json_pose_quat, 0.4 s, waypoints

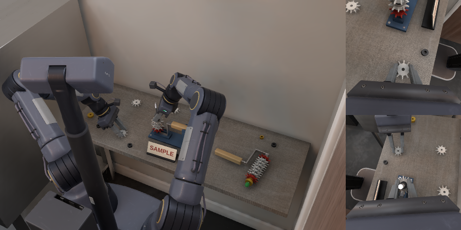R 510 135 111, -15 47 -87, 95 30 0, 19. L 446 283 19, 13 -48 -87, -97 -25 0, 31. Base. Camera -430 -478 1192, 63 36 -69, 46 -89 -4
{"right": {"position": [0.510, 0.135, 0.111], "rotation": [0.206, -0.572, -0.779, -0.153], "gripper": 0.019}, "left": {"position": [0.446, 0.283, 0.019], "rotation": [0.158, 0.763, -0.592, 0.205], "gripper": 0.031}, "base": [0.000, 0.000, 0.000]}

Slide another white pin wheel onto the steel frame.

{"right": {"position": [0.509, 0.135, 0.109], "rotation": [0.208, -0.572, -0.778, -0.154], "gripper": 0.031}, "left": {"position": [0.445, 0.283, 0.017], "rotation": [0.159, 0.763, -0.592, 0.203], "gripper": 0.000}}
